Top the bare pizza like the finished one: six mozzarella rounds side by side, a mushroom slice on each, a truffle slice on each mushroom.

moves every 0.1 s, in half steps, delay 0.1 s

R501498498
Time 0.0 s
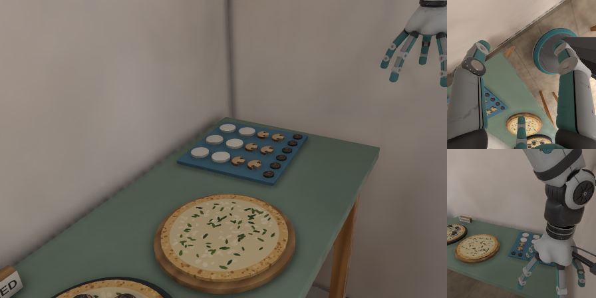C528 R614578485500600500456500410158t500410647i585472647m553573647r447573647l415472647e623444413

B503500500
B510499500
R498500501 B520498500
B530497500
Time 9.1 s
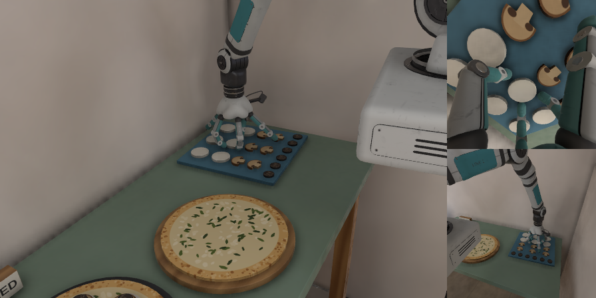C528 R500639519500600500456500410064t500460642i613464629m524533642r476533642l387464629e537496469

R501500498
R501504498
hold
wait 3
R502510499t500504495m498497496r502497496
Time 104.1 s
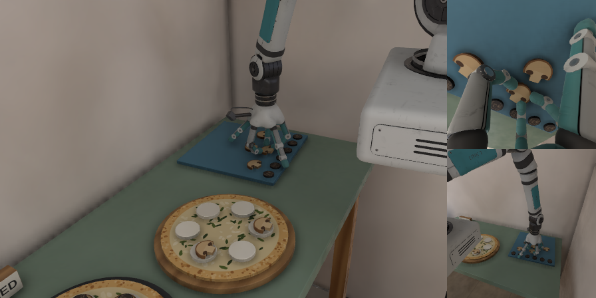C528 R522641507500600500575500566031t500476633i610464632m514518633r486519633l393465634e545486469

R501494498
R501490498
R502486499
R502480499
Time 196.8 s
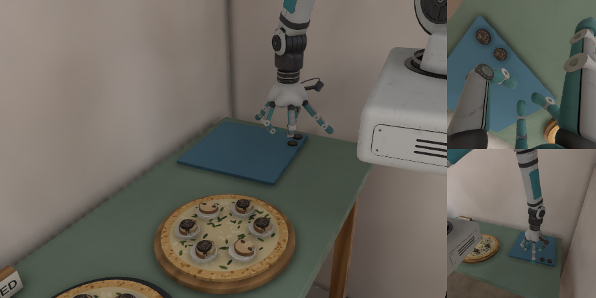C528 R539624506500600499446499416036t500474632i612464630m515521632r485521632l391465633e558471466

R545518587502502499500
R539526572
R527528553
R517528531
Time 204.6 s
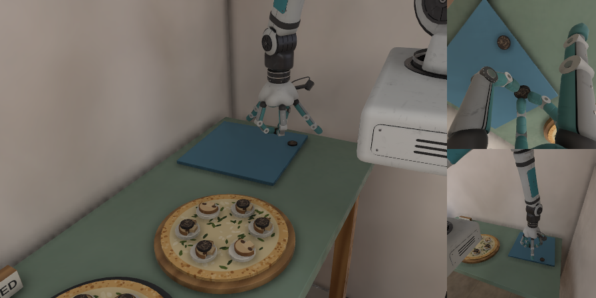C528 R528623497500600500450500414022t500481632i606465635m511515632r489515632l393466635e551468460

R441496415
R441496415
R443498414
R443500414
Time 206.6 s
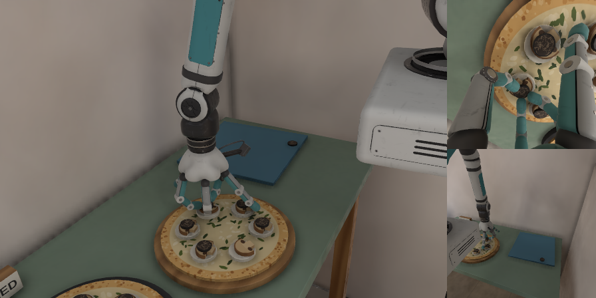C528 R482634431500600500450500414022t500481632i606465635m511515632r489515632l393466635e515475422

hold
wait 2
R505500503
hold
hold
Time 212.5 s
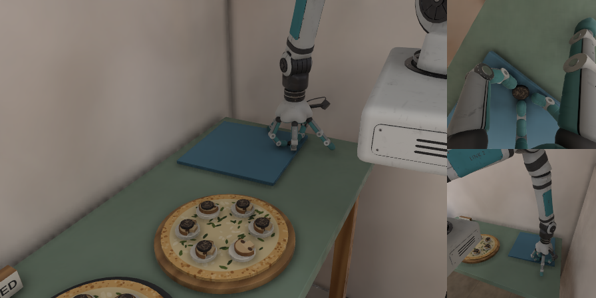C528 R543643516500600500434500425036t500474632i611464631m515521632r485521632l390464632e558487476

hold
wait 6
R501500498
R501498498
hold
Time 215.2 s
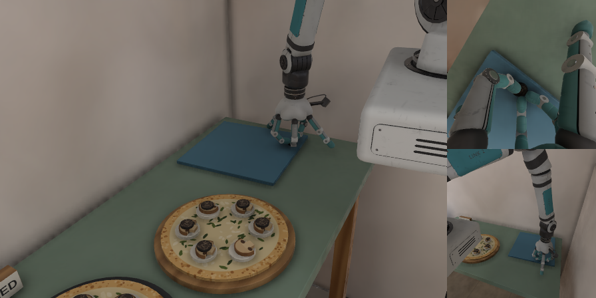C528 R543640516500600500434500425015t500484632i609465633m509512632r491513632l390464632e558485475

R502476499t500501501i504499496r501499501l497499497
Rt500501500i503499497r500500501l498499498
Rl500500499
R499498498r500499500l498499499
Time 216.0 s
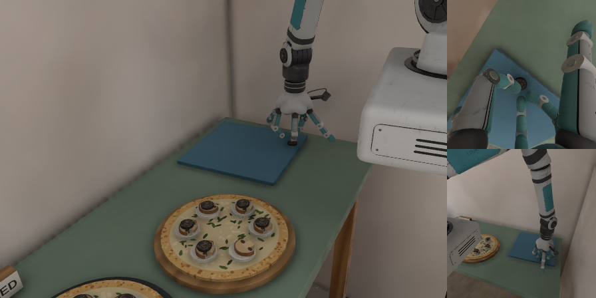C528 R543636516500600500434500425016t500484633i609465633m510513633r490513633l388463629e559482474

R502488499500510500500t500492500m505507500r495507500
R502488499500510500500
R502492501500510500500
R503496503500508500500
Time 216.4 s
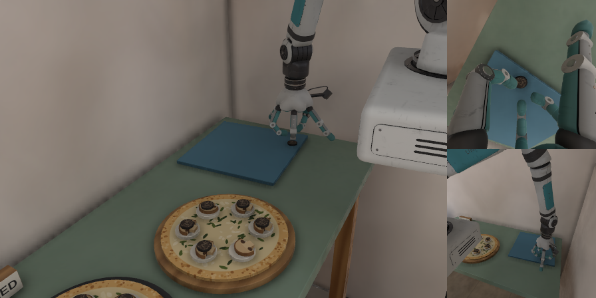C528 R543634516500600500429500430034t500475633i609465633m515520633r485520632l388463629e559480473

hold
R500500500
hold
hold
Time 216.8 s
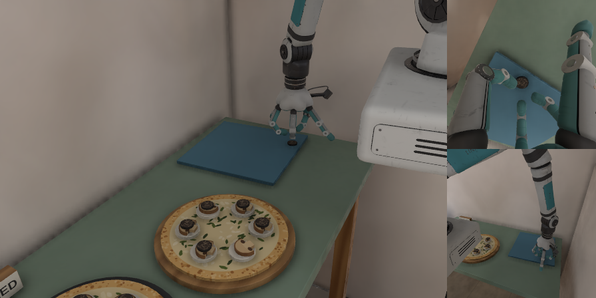C528 R543634517500600500427500432035t500474633i609465633m515521633r485521633l388463629e559481473

R501516498
R501532498
R501534498
R501526498
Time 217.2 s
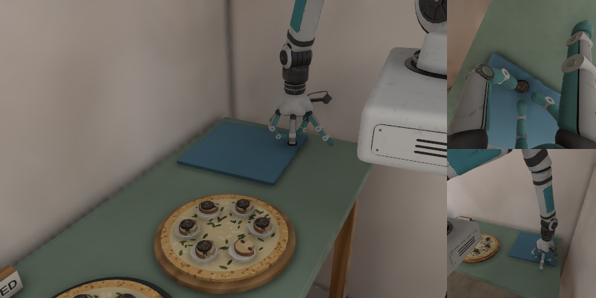C528 R543639517500600500427500432035t500474633i609465633m515521633r485521633l388463629e559483475

R501518498
R501514498
hold
hold
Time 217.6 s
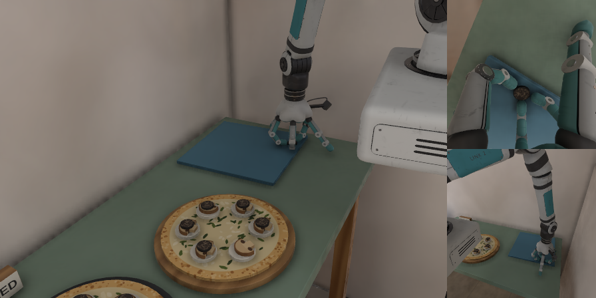C528 R543642517500600500427500432035t500475632i609465633m515521632r485521632l388463629e558487476

Rt500502500i504499496m499499500r500499500
Rt500505500m497496500r503496500
Rt500508500m495494500r505493500
R501502498t500504501
Rt500499500i503499497m500500501r499500500l501501501
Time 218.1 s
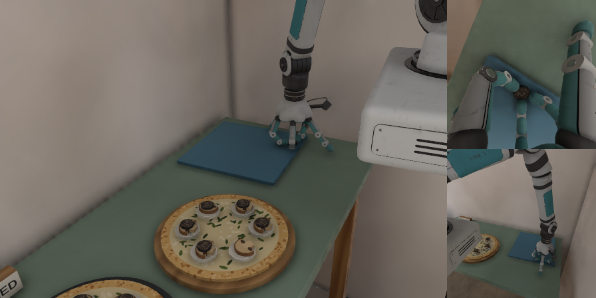C528 R543643517500600500427500432024t500481632i609465633m512516632r488516632l388463629e558487476

Rt500500499i502499498m499500500r499500500l502501502
Rt500501500l503501503
Rr501500500
hold
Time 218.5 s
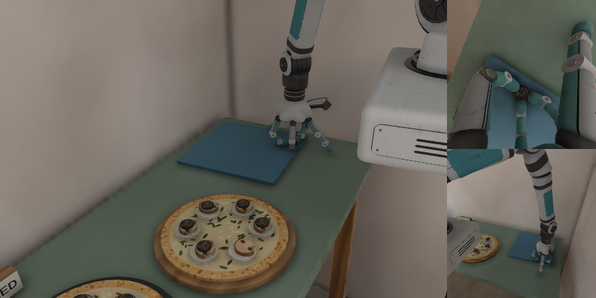C528 R543643517500600500427500432024t500481632i609465633m512516632r488516632l390464631e558487476

Ri502500498
Rl501500501
R501500498
R501498498
R501496498
hold
R501496498m500499500
hold
R501494498
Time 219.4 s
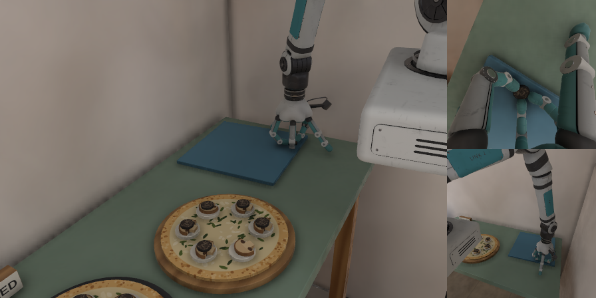C528 R543642517500600500427500432024t500481632i607466635m512517633r488517632l391464633e558487476

hold
hold
R499496498
hold
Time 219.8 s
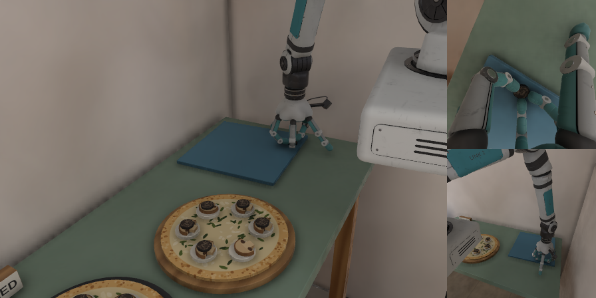C528 R543642517500600500427500432023t500481632i607466635m512516633r489516632l391464633e558487476

R501496498
R501496498
Rt500501500i506498494m499499500r500499501l496499496
R501496498t500504500m497496500r502497501
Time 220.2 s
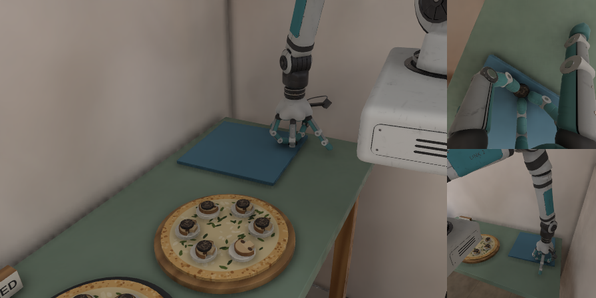C528 R543641517500600500427500432023t500481632i607466635m512516633r489516632l391464633e558486476

R501494498r502496500
Rt500501500m499499500r501499500l499500499
R502494499t500501499i503498497m499499499r501499499l501500501
R502490499t500499500i504498496m499500500l499500500
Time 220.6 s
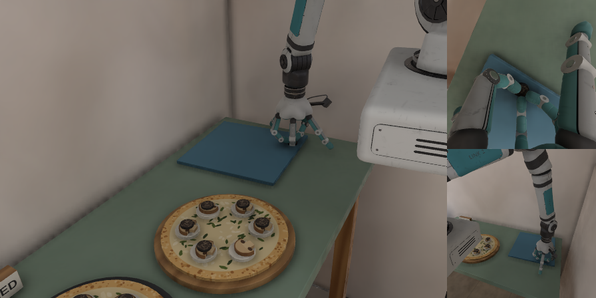C528 R543640517500600500427500432016t500485632i608465633m509513633r490513633l388464629e559486476

Rt500501500i503499497m499499500l501500501
R499496498l502501502
Ri502500498
R501492498
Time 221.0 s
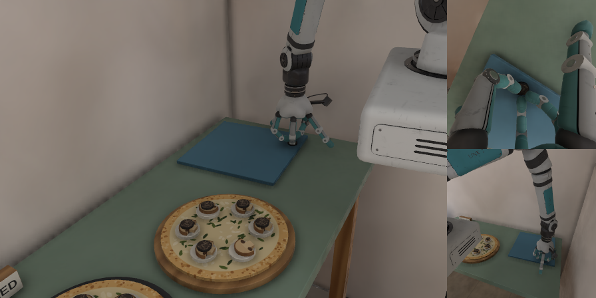C528 R543639517500600500427500432015t500485632i608465633m508512632r491513632l390464632e559485475

R501480498
R499476498i505498495r500500501l496498496
R499484498r500499500
Ri504498496m500499500r500499500l497499497
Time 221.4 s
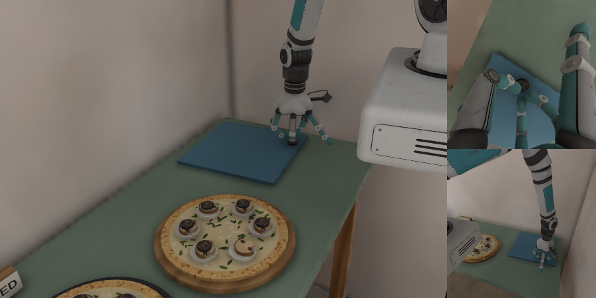C528 R543636517500600500427500432014t500485632i607465634m508512632r491513632l391465633e559482474

Ri505498495m501500500r501499500l497499497
Ri502499498l497499497
R501498498500502500500t500496500i502499498m502504500r498503500
R501496498500506500500t500493500i503499498m504506500r496505500
R501494498500508500500t500490500m506508500r494508500
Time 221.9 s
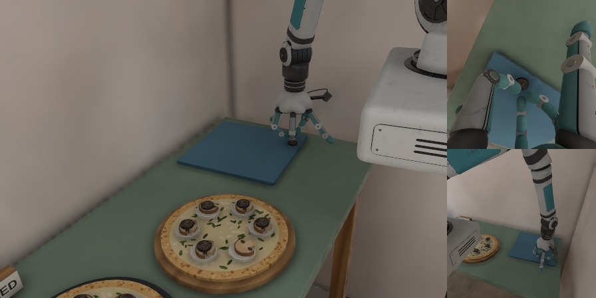C528 R543636517500600500426500432015t500484632i608465633m509512632r491513632l389464631e559482474

R502490499500508500500i504499496m505507500
R502490499500510500500
R502492499500510500500
R501496498500506500500
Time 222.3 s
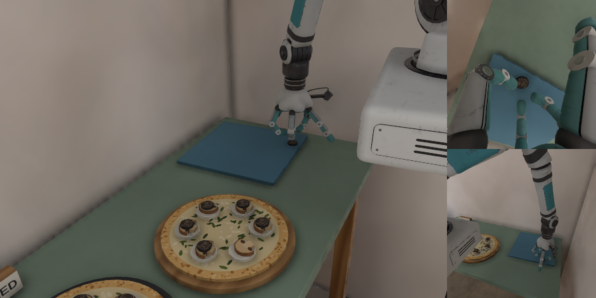C528 R543634517500600500422500437034t500475632i612464630m515520632r485520632l389464631e559481473

R501498498500504500500
hold
R502498499
hold
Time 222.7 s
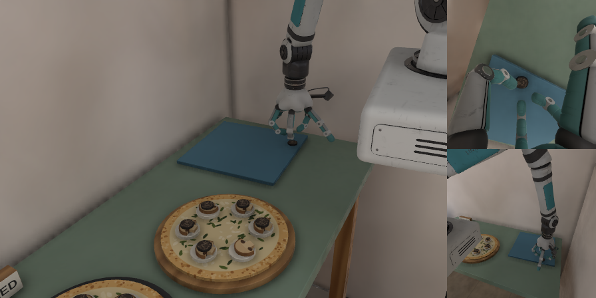C528 R543634517500600500420500440036t500475632i612463629m515521632r485521632l389464631e559481473

hold
hold
R501516498
R501532498
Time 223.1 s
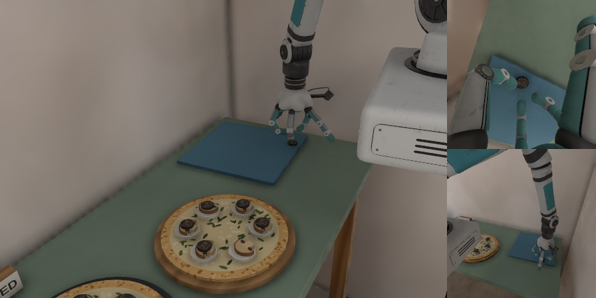C528 R544634517500600500420500440036t500475632i612463629m515521632r485521632l389464631e560481473

R501534498
R501524498
R499516498
R501514498
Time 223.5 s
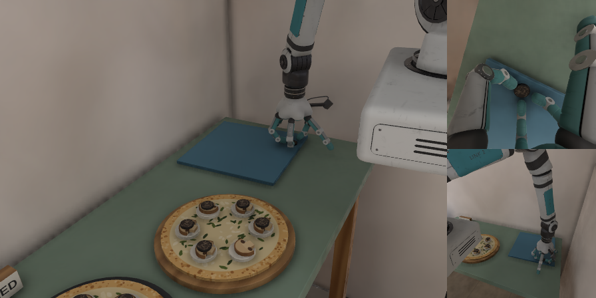C528 R544641517500600499420500440036t500475632i612463629m515521632r485521632l389464631e559486476

R501508498
Rt500499501
Rm500500501r499501501
hold
Rt500501501m500499501r500500501
Rt500505501m498497501r502497501
Rt500508501m496494501r505494501
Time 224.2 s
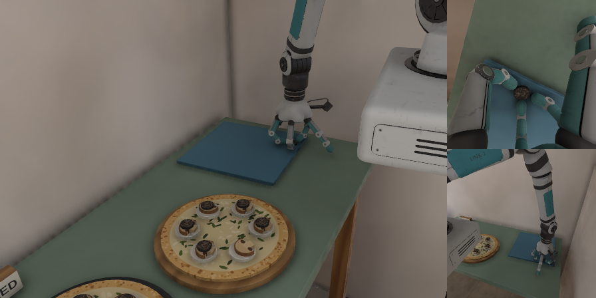C528 R543643517500600500420500440034t500475632i612463629m515521632r485520632l389464631e558488477

Rt500509500m494492500r506492500
Rt500499500i499500501m499499500r500499500l499500499
Rt500500499i498501502m499499499r500499499l500501500
Rt500501499i497501503r501499499
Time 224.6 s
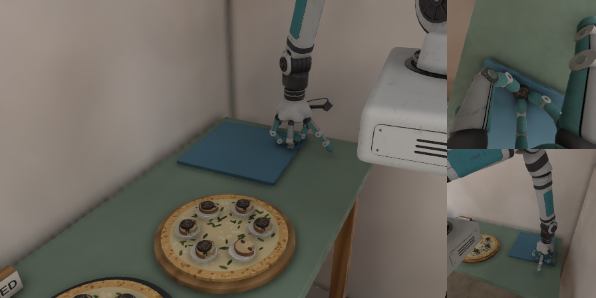C528 R543643517500600500420500440023t500481632i612464630m512516632r488516632l390464632e558488477

Rt500502500m499499500r501499500l500500499
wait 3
R501500498
hold
R501498498i499500501
hold
R501496498
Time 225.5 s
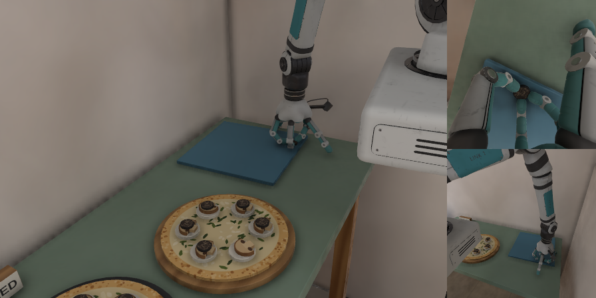C528 R543642517500600500420500440023t500481632i609464632m512516633r488516632l393465634e558487476

Ri501500499l497499497
R501496498
R501496498
R501496498
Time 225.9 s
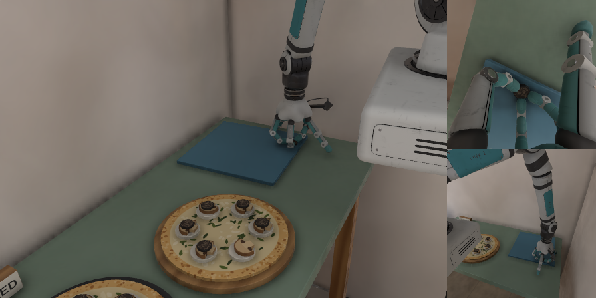C528 R543642517500600500420500440022t500481632i608465634m512516633r488516632l393466635e558487476

R501496498
hold
R501496498
hold
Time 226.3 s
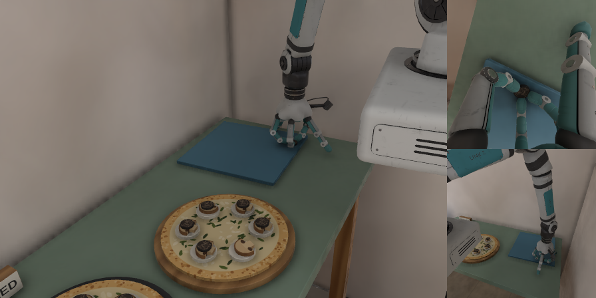C528 R544642517500600500420500440022t500482632i608465634m511515632r489515632l394466635e558487476

R502496499
R500494500
hold
R501494498
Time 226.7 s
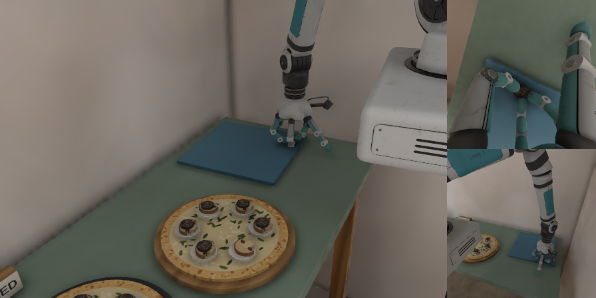C528 R544641517500600500420500440021t500482632i608465634m511515632r489515632l394466635e559486476

R501494498
R501490498
R501486498
R501480498
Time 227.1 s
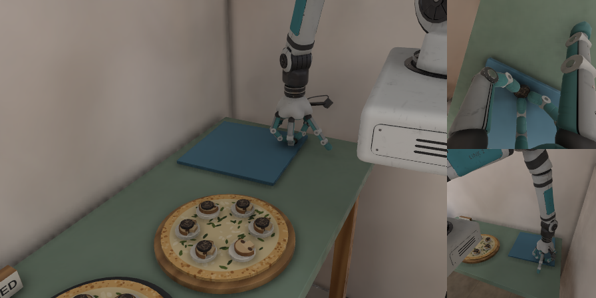C528 R544639517500600500420500440021t500482632i608465634m511515632r489515632l394466635e559485475

R499476498
R499484498
R501494498
hold
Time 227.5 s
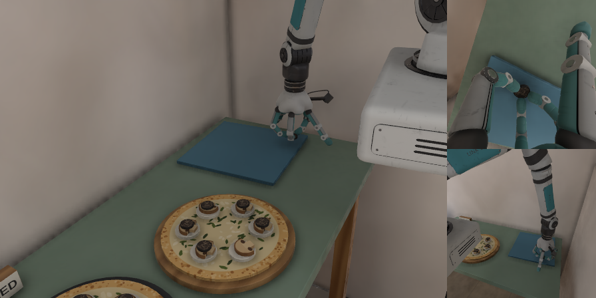C528 R543636517500600500420500440021t500482632i608465634m511515632r489515632l394466635e559482474

hold
R501486496
R500474492
R494464479
R487460462
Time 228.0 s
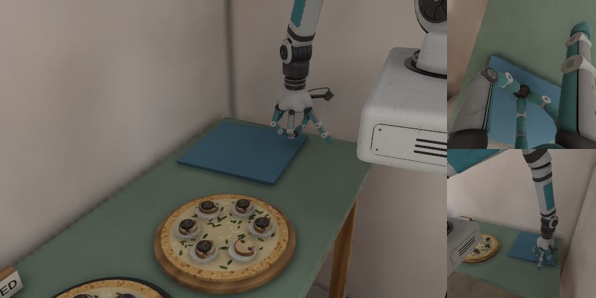C528 R543633516500600500420500440021t500482632i608465634m511515632r489515632l394466635e559480473

R480462443
R475468426
R470476413
R467480405
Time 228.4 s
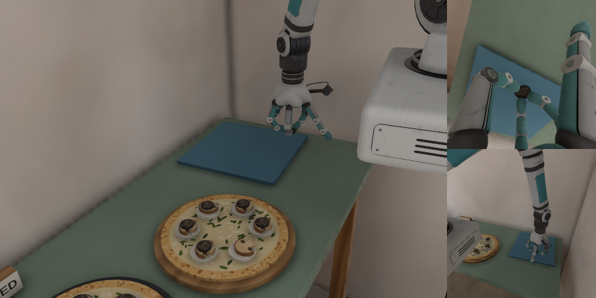C528 R538625502500600500420500440021t500482632i608465634m511515632r489515632l394466635e555469463

R468486401
R468488401
R466492401
R466494401
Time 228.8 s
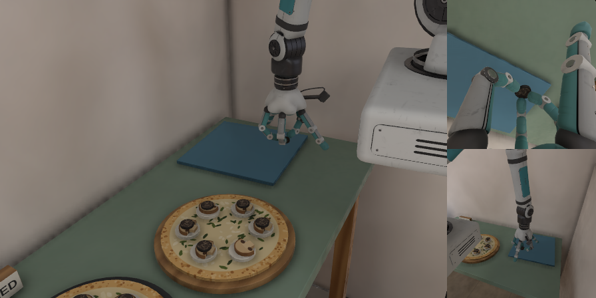C528 R532623484500600500420500440021t500482632i608465634m511515632r489515632l394466635e550464455

R468496401
R468496401
R466498401
R467498403
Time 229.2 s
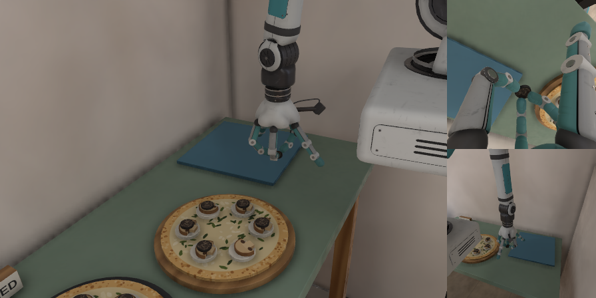C528 R524622462500600500420500440021t500482632i608465634m511515632r489515632l394466635e542460444

R467500403
R468500401
R466502401
R467504403
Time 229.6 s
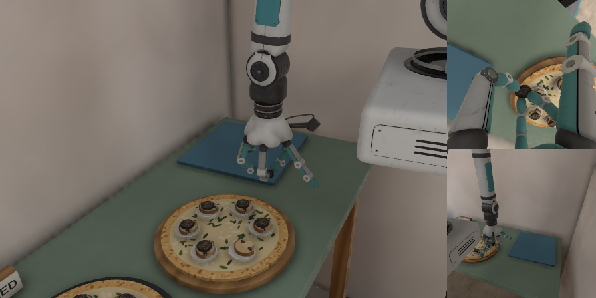C528 R517622441500600500420500440021t500482632i608465634m511515632r489515632l394466635e533459431

R467506403
R467508403
R465512406
R466518408
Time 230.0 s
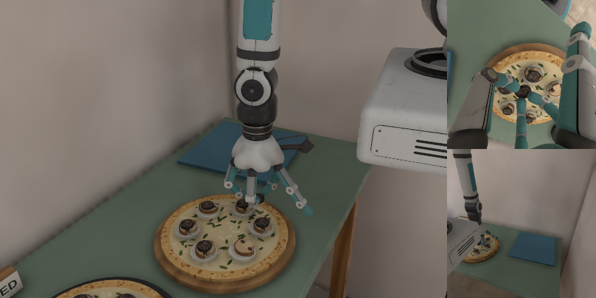C528 R509624419500600500420500440021t500482632i608465634m511515632r489515632l394466635e525461415

R471524419500500500500
R476526436
R484526459
R493526475
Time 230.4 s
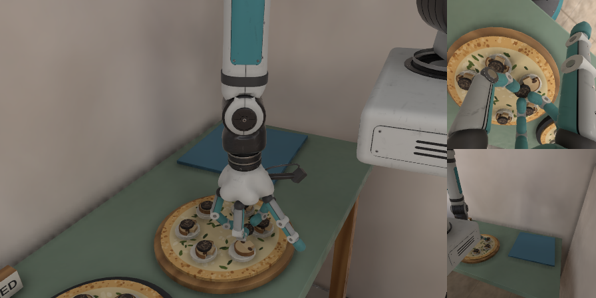C528 R502630400500600500420501440021t500482632i608465634m511515632r489515632l394466635e518467400

R499522488
R499516496
R502508499
R502504499
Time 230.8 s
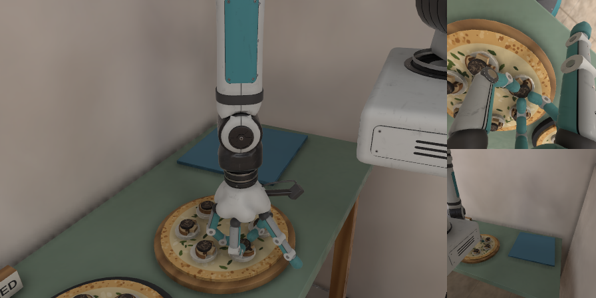C528 R501634398500600500420501440021t500482632i608465634m511515632r489515632l394466635e515470398

hold
hold
hold
hold
hold
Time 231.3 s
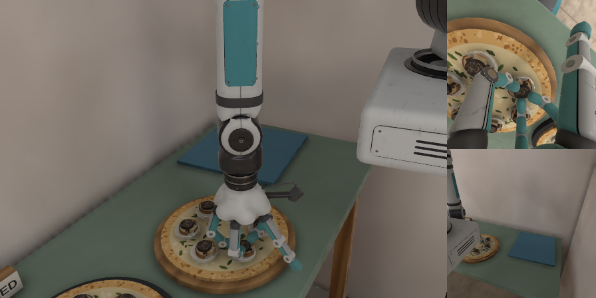C528 R501635397500600500420500440021t500482632i608465634m511515632r489515632l394466635e515471398

R503500503
R504500505
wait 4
R502498501i504499497
R502496501t500499500m500501500r500501500
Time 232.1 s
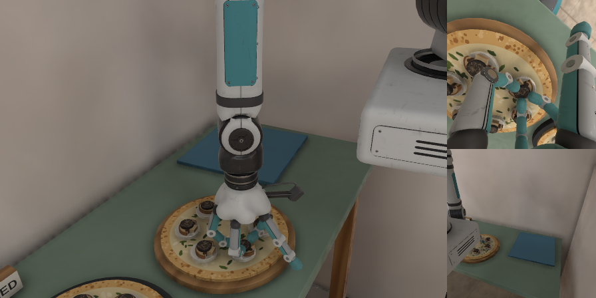C528 R501635398500600500420500440021t500482632i608465634m511515632r489515632l394466635e515471398

R502492501t500496500i504499497m502503500r498503500
R502486499t500493500i503499497m504505500r496505500
R502476499t500493500m504505500r496505500
R502468501
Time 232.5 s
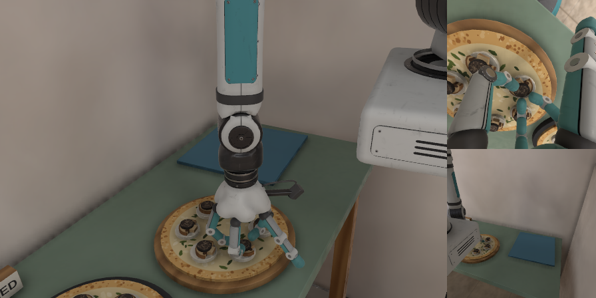C528 R501633398500600500420500440030t500477632i611464631m514519632r487519632l394466635e517468398

R504464501i503499497
R502464501i503499497
R502478501
R502492501
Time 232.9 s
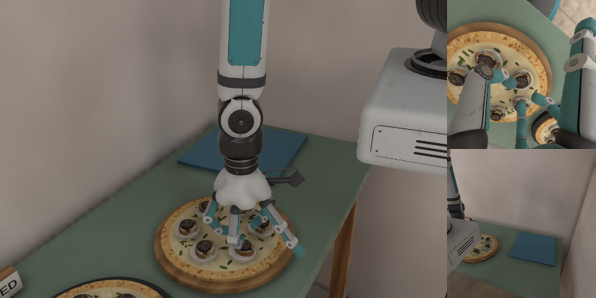C528 R502626398500600500420500440036t500474632i612464630m515521632r485521632l394466635e521463399

hold
hold
R502482499t500498500m501502500r499502500
R502464499t500495500m503504500r497505500
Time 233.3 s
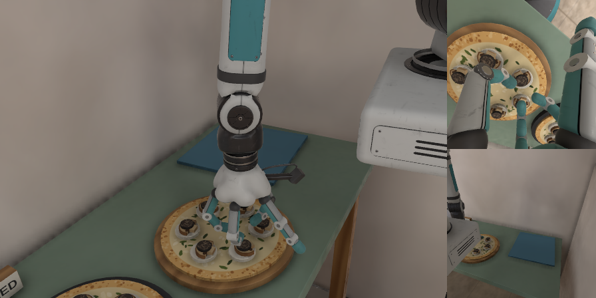C528 R501625398500600500420500440037t500473632i612464630m515521632r485521632l394466635e521463399

R504446501t500492504m505507504r495507504
R507434502t500491507m506509508r494509508
R504424501t500490510m507509511r493509511
R506420500t500490510m507509510r493509510
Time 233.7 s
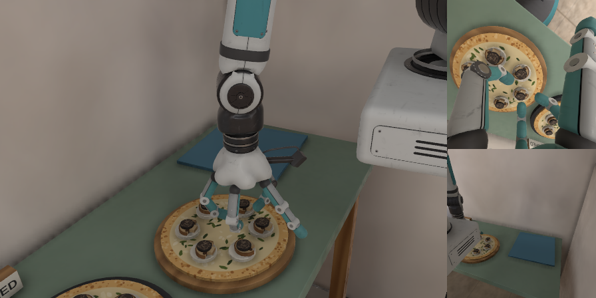C528 R502615398500600500420500440053t500465636i612464630m520528636r480528636l394466635e531454399

R506426500t500491506m506508506r494508506
R507438502t500494503
R507456502
R504472501
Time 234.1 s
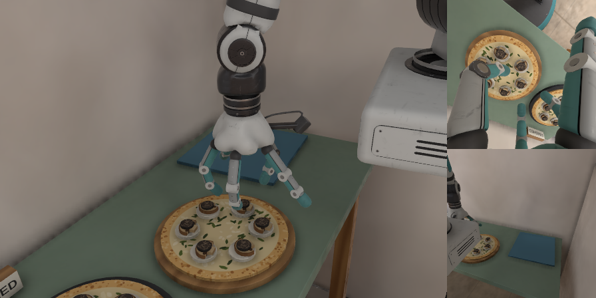C528 R503598398500600500420500440078t500453646i612464630m528538646r472538646l394466635e549443399

R502486501t500499500
hold
hold
hold
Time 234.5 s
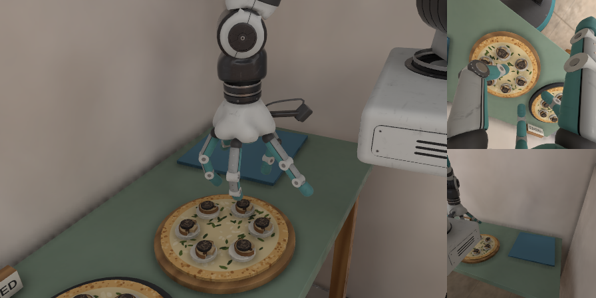C528 R503595398500600500420500440080t500452646i612464630m528539646r472539646l394466635e550442399

hold
hold
hold
hold
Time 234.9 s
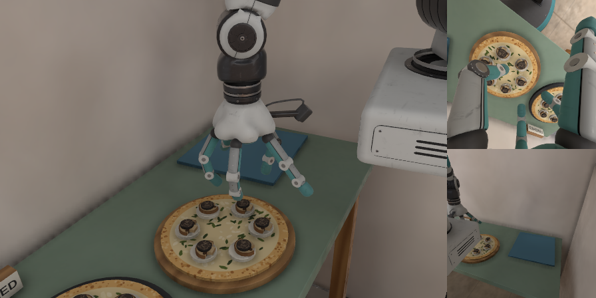C528 R503595398500600500420500440080t500452646i612464630m528539646r472539646l394466635e550442399

hold
hold
hold
hold
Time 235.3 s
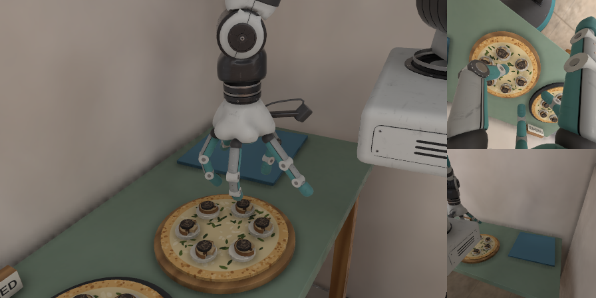C528 R503595398500600500420500440080t500452646i612464630m528539646r472539646l394466635e550442399

done
